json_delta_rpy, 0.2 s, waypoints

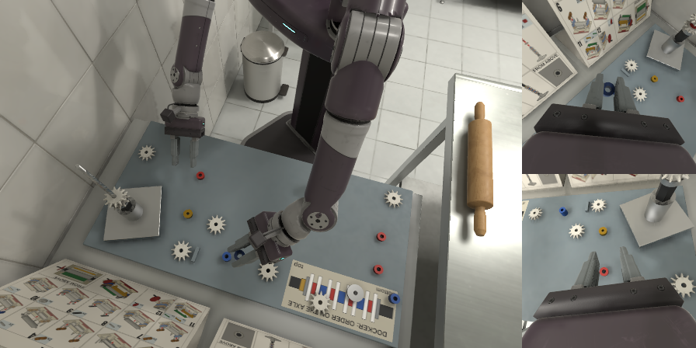R 524 105 114, 52 53 -67, 72 -69 1, 39. L 558 410 176, 71 -23 -67, -31 -95 -1, 23. Base. Camera 593 533 849, -26 -33 -91, -80 61 1

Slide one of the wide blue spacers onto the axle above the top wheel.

{"right": {"position": {"x": -28.0, "y": 0.9, "z": -22.9}, "rotation": {"roll": 0.0, "pitch": 0.6, "yaw": 1.7}}, "left": {"position": {"x": 17.4, "y": -40.9, "z": 27.8}, "rotation": {"roll": -0.5, "pitch": 0.0, "yaw": -2.5}, "grip": 0.20}, "base": {"forward": 0.1, "left": 0.0, "turn_left": 0.0}}
